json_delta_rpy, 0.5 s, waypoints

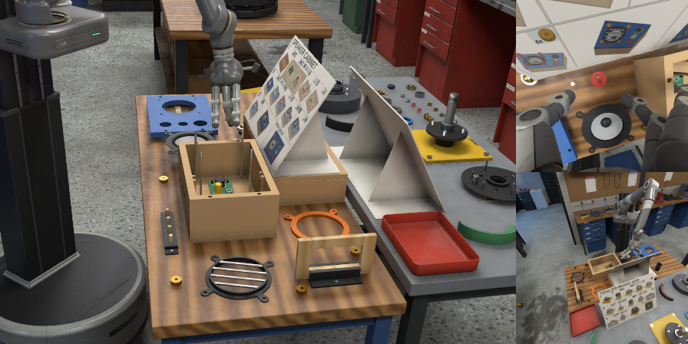R 546 258 945, 20 -1 -98, 44 -89 11, 80, tips 0 -60 176, 30 124 157, 0 43 178, -30 125 157. Base. Camera 1523 -1221 1694, -45 76 -47, 85 53 5

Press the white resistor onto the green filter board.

{"arm": {"position": {"x": -28.1, "y": 60.9, "z": -63.9}, "rotation": {"roll": 3.8, "pitch": -2.3, "yaw": 4.9}, "grip": 0.27, "thumb": {"thumb_x": 0.0, "thumb_y": 20.3, "thumb_z": 0.0}, "index": {"index_x": 0.0, "index_y": 0.3, "index_z": -0.3}, "middle": {"middle_x": 0.0, "middle_y": -19.0, "middle_z": 0.1}, "ring": {"ring_x": 0.0, "ring_y": 0.1, "ring_z": 0.3}}}
